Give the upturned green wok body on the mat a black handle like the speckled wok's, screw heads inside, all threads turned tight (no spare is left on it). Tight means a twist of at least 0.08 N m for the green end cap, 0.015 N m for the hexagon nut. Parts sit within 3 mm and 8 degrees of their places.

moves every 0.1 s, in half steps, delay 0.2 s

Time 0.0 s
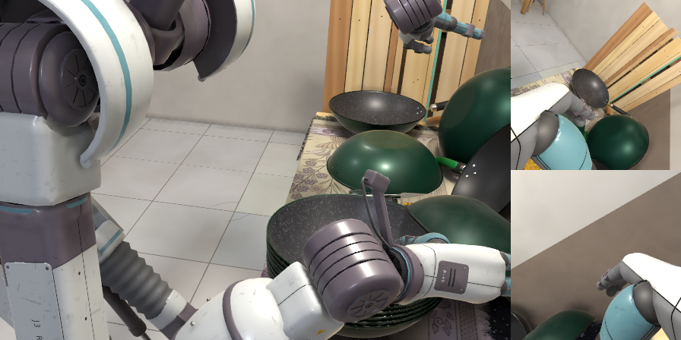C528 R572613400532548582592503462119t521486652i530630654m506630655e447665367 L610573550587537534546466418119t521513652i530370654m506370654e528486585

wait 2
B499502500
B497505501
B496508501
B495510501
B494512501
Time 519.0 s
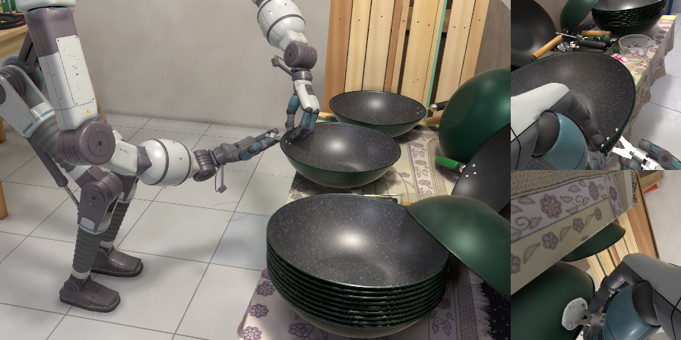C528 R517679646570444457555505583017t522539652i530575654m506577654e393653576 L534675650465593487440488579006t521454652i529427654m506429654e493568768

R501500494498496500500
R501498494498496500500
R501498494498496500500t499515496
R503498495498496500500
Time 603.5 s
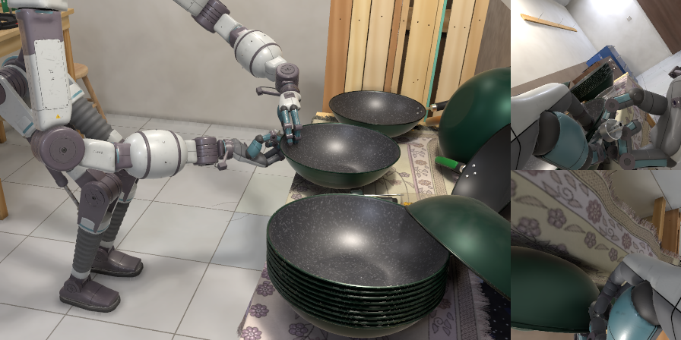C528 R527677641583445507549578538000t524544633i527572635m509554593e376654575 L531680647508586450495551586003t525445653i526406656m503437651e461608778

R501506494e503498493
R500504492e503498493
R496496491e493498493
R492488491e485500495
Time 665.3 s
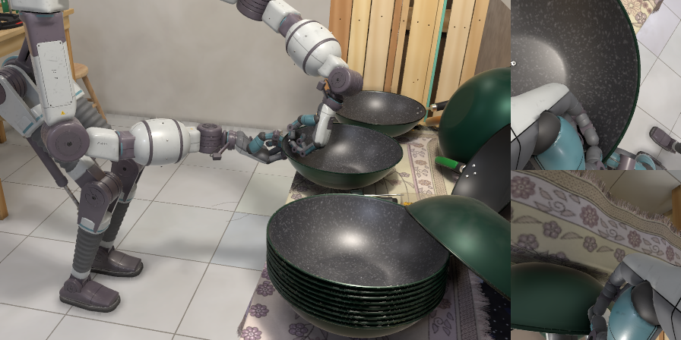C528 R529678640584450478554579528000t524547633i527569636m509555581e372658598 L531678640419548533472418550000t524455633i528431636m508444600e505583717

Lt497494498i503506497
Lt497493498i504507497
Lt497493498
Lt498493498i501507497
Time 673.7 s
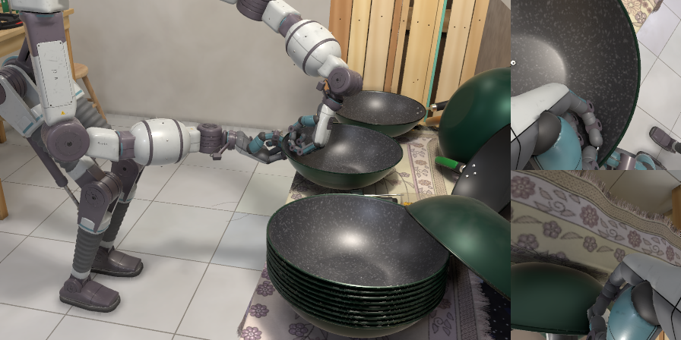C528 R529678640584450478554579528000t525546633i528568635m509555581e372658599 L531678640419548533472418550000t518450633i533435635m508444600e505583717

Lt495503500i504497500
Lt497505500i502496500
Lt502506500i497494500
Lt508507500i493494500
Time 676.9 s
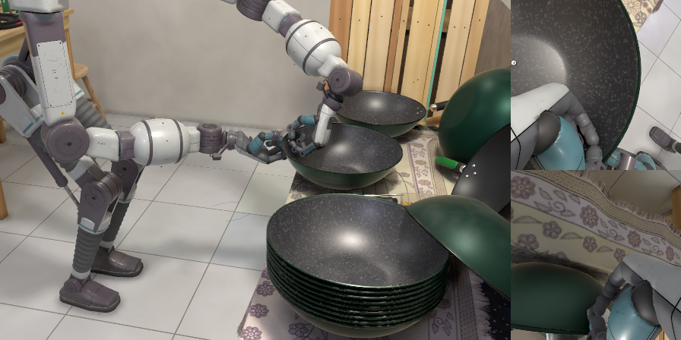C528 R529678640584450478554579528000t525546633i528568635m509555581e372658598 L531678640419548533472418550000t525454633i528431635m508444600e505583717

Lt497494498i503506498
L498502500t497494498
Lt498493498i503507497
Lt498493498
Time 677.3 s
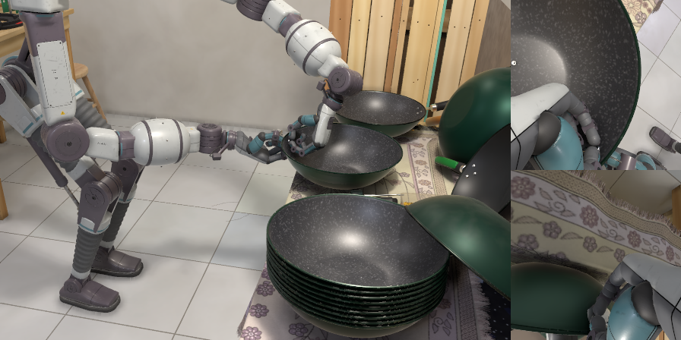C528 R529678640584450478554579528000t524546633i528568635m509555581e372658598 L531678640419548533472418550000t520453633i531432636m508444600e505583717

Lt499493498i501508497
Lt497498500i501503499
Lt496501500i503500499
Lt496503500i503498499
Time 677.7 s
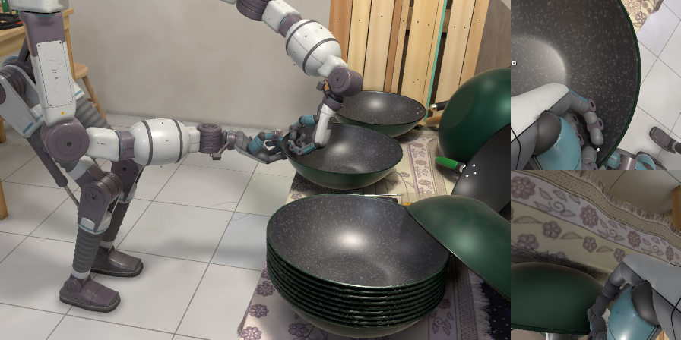C528 R529678640584450478554579528000t524546633i528568635m509555581e371658598 L531678640419548533472418550000t516450633i535435636m508444600e505583717

Lt499505500i502496500
Lt504506500i496494500
Lt509507500i491494500
Lt510506500i490495500
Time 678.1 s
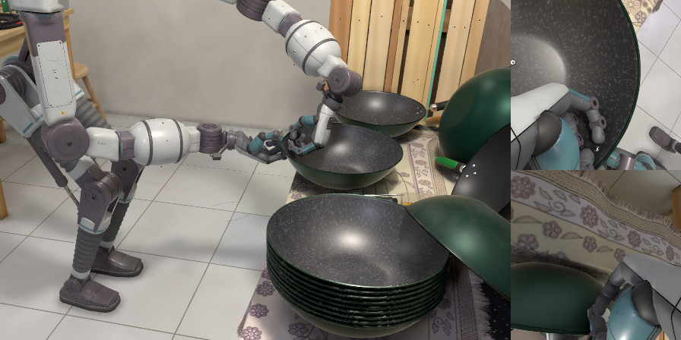C528 R529678640584450478554579528000t524546633i528568635m509555581e372658598 L531678640419548533472418550000t514454633i537431635m508444600e505583717

Lt508502500i494500500
Lt505497500i498504499
Lt502493499i500508499
Lt500492499i501508498
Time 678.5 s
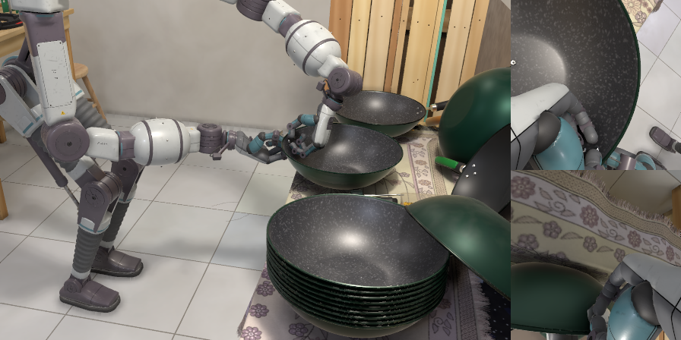C528 R529678640584450478554579528000t524546633i528568635m509555581e372658598 L531678640419548533472418550000t525457632i527429635m508444600e505583717

hold
Lt499496499
L498500500t498496499i502505498
Lt498495499i503505498
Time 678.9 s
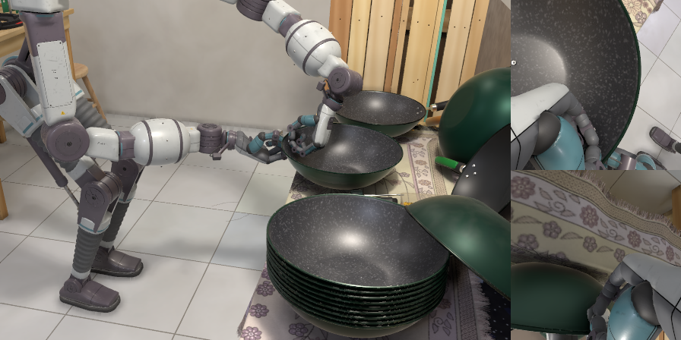C528 R529678640584450478554579528000t524546633i528568635m509555581e372658598 L531678640419548533472418550000t524453633i528432635m508444600e505583717

Lt497495499
Lt497495499i502505498
Li502505499
Lt498497500i502505499
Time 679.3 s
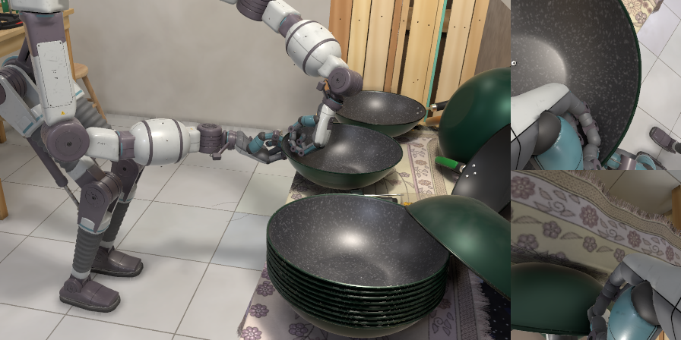C528 R529678640584450478554579528000t524546633i528568635m509555581e372658599 L531678640419548533472418550000t520449632i531434634m508444600e505583717

Lt496502502i503501501
Lt495503502i504499501
Lt494505501i504496501
Rt501503498i500497499 Lt496506501i503496500
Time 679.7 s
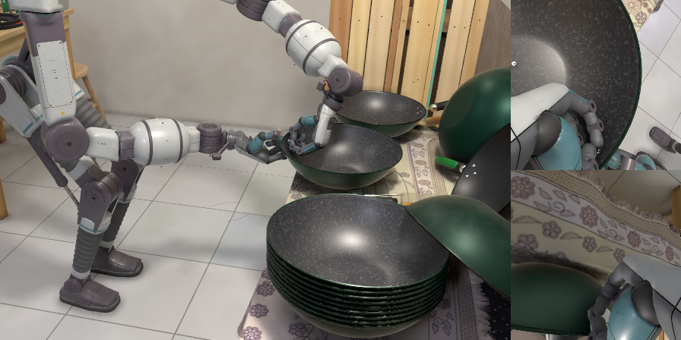C528 R529678640584450478554579528000t524546633i528568635m509555581e371658599 L531678640419548533472418550000t516448632i535436635m508444600e505583717

Lt501508501i498494500
Lt507508500i493494500
Lt510506500i490495500
Lt509503500i492498500
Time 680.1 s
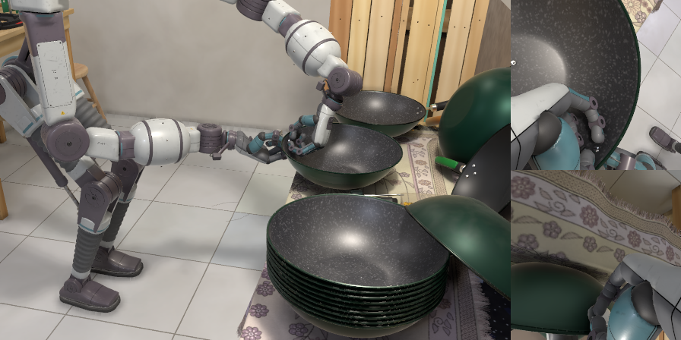C528 R529678640584450478554579528000t524546633i527568635m509555581e372658598 L531678640419548533472418550001t518457633i533428635m508444600e505583717

Lt505498499i496502499
Lt503494499i500506499
Lt502492499i501508499
Lt500494499i501507498
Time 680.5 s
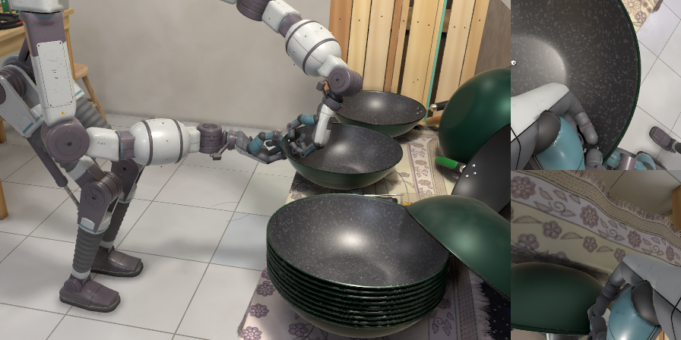C528 R529678640584450478554579528000t524546633i527568635m509555581e372658598 L531678640419548533472418550000t524456632i527429635m508444600e505583717

hold
Lt498495499i502505498
Lt497495499
Lt497494498i503506498
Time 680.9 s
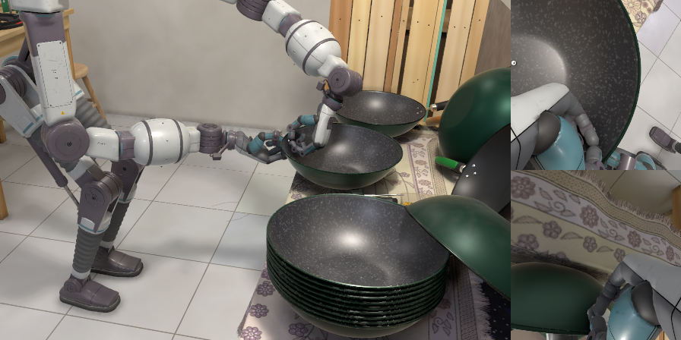C528 R529678640584450478554579528000t525547633i527568635m509555581e372658598 L531678640419548533472418550000t524454633i528432636m508444600e505583717

Lt497494498i503506497
Lt498493498i503507497
hold
Lt500493498i500507497
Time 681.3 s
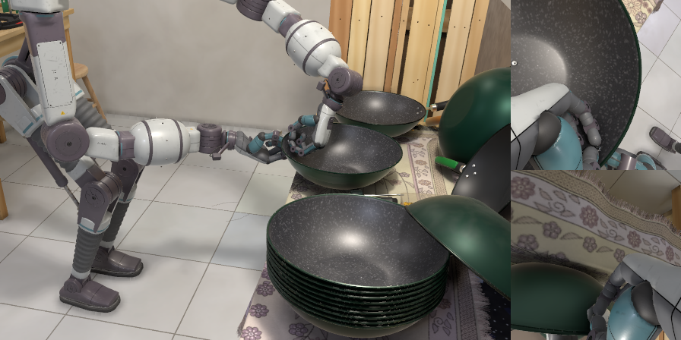C528 R529678640584450478554579528000t525547633i527568635m509555581e371658598 L531678640419548533472418550000t518451633i533433636m508444600e505583717

Lt497501501i502501500
Lt494505501i504498500
Li504497500
Lt499506501i501495500
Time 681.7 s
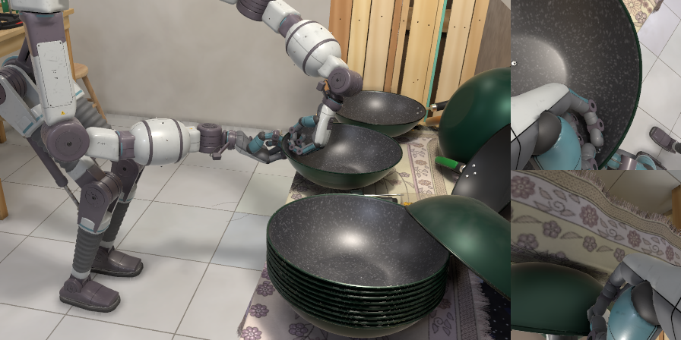C528 R529678640584450478554579528000t525546633i527568636m509555581e372658599 L531678640419548533472418550000t515449632i535435635m508444600e505583717

Lt505507501i495494500
Lt510507500i491494500
Lt510505500i491496500
Lt507501500i494500500
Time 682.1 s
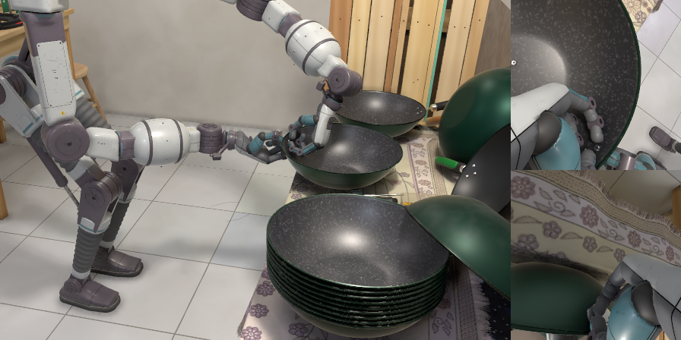C528 R529678640584450478554579528000t525547633i527568636m509555581e372658598 L531678640419548533472418550000t518457633i533428635m508444600e505583717

Lt503496499i498505499
Lt502492499i500508499
Lt500493498i501508498
hold
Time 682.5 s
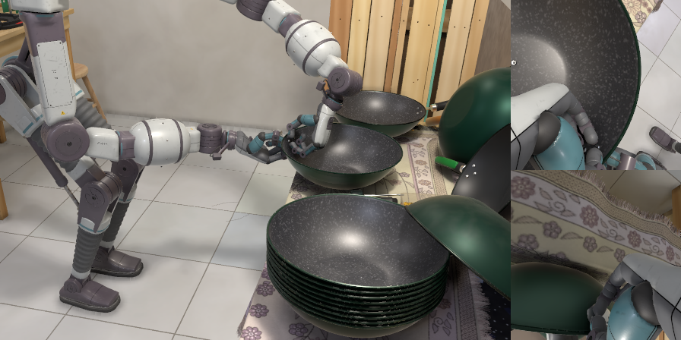C528 R529678640584450478554579528000t525547633i527568636m509555581e372658598 L531678640419548533472418550000t525455633i527431635m508444600e505583717

Lt498495499i501505498
Li502505498
Lt497494499i503506498
Lt498494498i504506498
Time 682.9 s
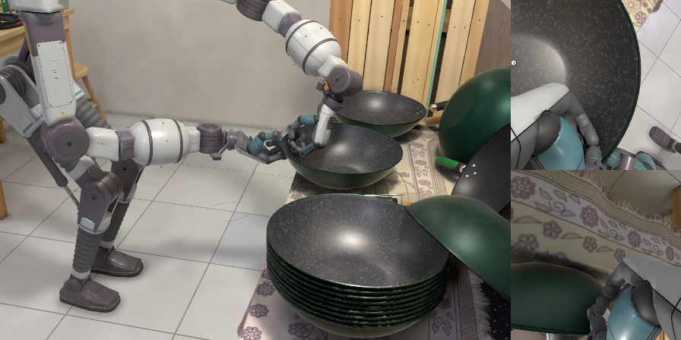C528 R529678640584450478554579528000t525547633i527568636m509555581e372658598 L531678640419548533472418550000t522454633i528431636m508444600e505583717

Lt497493498i503507498
Lt498493498i502507497
Lt499493498i500507497
Lt498498499i502502499
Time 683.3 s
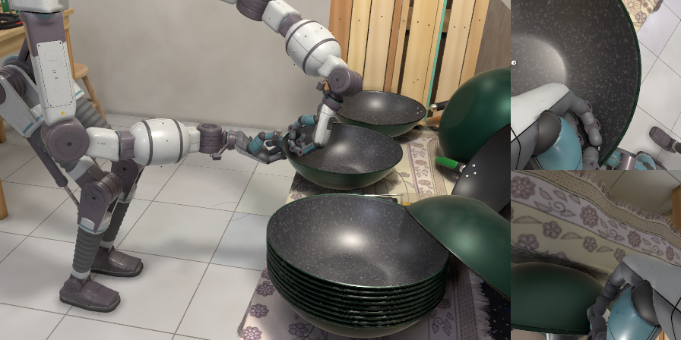C528 R529678640584450478554579528000t525547633i527568636m509555581e372658598 L531678640419548533472418550000t518452634i533434636m508444600e505583717

Lt497501500i504499500
Lt496502500i504497500
Lt498504500i502496500
Lt502506500i497495500
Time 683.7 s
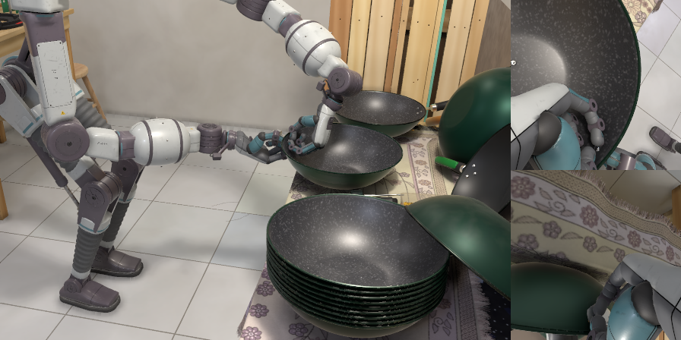C528 R529678640584450478554579528000t525547633i527568636m509555581e372658598 L531678640419548533472418550000t513451633i537434635m508444600e505583717

Lt508507500i493494500
Lt511506500i491495500
Lt509503500i493498500
Rt499502500 Lt505498499i497503499
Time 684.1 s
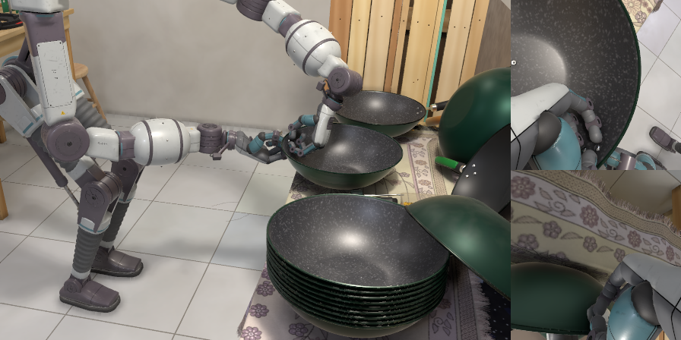C528 R529678640584450478554579528000t525547633i527568636m509555581e372658598 L531678640419548533472418550002t522458633i529427635m508444600e505583717

Lt502494499i499507499
Lt501492499i501508499
Lt499494499
Li501505498
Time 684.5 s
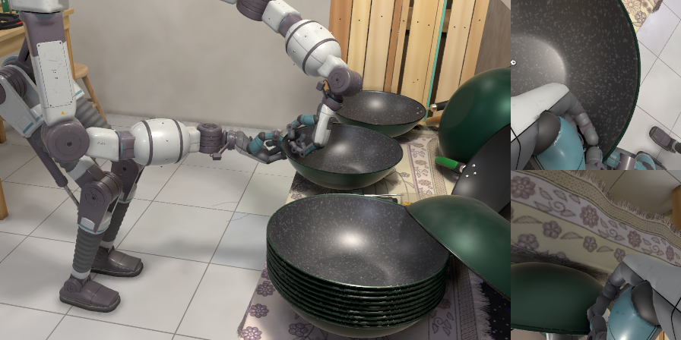C528 R529678640584450478554579528000t524547633i527568636m509555581e372658598 L531678640419548533472418550000t525454633i528431636m508444600e505583717

Lt498495498i501505497
Lt498495498i502505497
Lt497494498i503506497
L498500500t497493498i503507497
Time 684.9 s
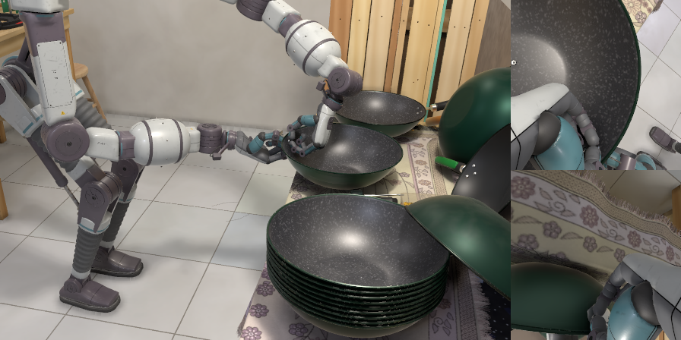C528 R529678640584450478554579528000t524547633i527568636m509555581e372658598 L531678640419548533472418550000t522454633i528431636m508444600e505583717

Li503507497
Lt499493498i502508497
hold
Lt496500500i502500500
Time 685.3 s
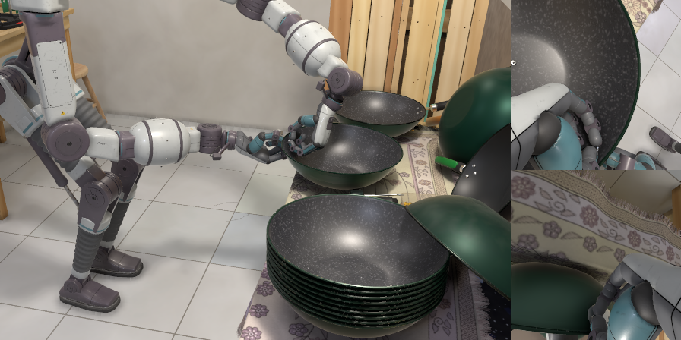C528 R529678640584450478554579528000t524547633i527569636m509555581e372658598 L531678640419548533472418550000t518451633i534435635m508444600e505583717

Lt494502500i503497500
Lt495503500
Lt500506500i500494500
Lt507507500i495494500
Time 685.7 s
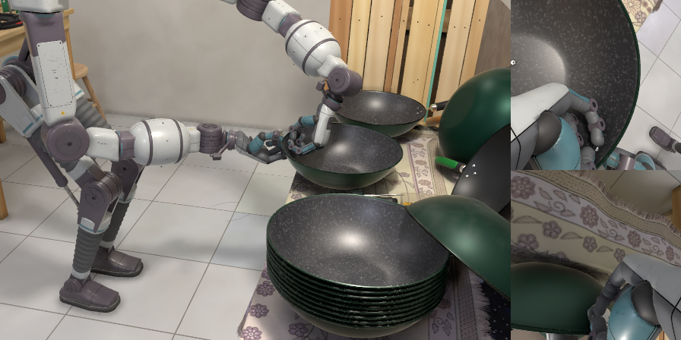C528 R529678640584450478554579528000t524547633i527569636m509555581e372658598 L531678640419548533472418550000t513452633i537433635m508444600e505583717

Lt510507500i491494500
Lt510504500i492497500
Lt506500500i495501500
Lt503495500i499506500
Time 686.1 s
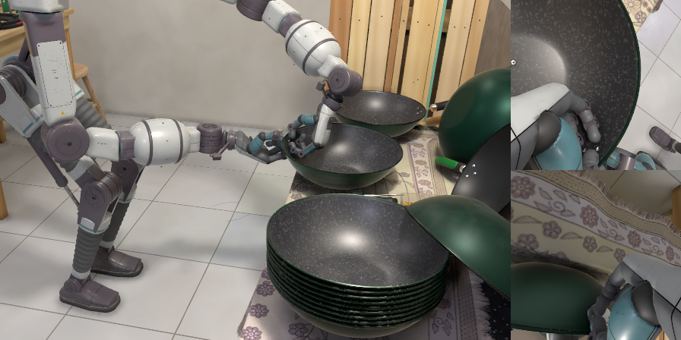C528 R529678640584450478554579528000t524547633i527569636m509555581e372658598 L531678640419548533472418550002t523458632i528427635m508444600e505583717

Lt502493499i501508499
Lt500494499
Lt499495499i500505498
Lt498495499i501505498
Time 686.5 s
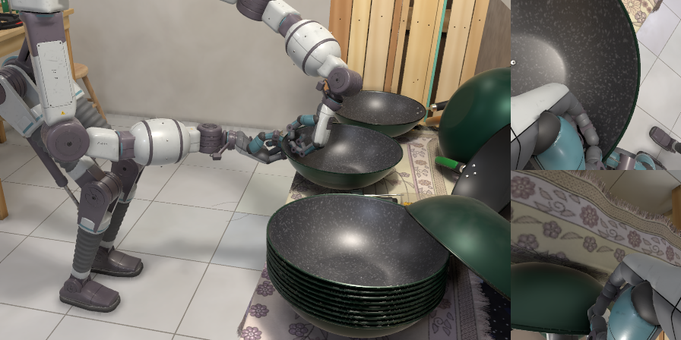C528 R529678640584450478554579528000t524547633i527568636m509555581e372658598 L531678640419548533472418550000t525455633i528431636m508444600e505583717

Lt498495499i502505498
Lt497494498i503506497
Lt497494498i503507497
Lt497493498i503507497
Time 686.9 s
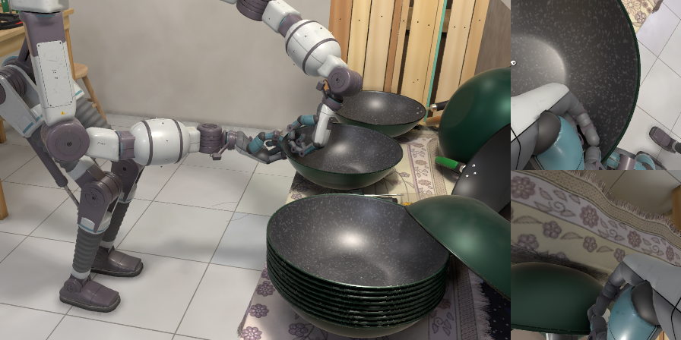C528 R529678640584450478554579528000t524547633i527568636m509555581e372658598 L531678640419548533472418550000t521453633i530432636m508444600e505583717

Lt498494499i502506498
Lt499494498i501506498
Lt497499500i502501500
Lt495501500i504499500
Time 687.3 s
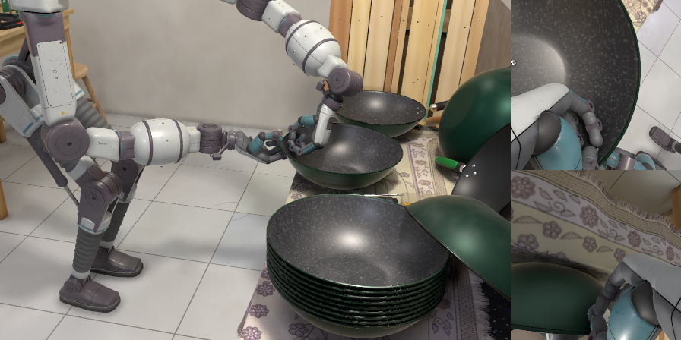C528 R529678640584450478554579528000t524547633i527569636m509555581e372658598 L531678640419548533472418550000t518450633i534435635m508444600e505583717

Lt494503500i503497500
Lt498505500i502495500
Lt503507500i496494500
Lt509508500i492494500
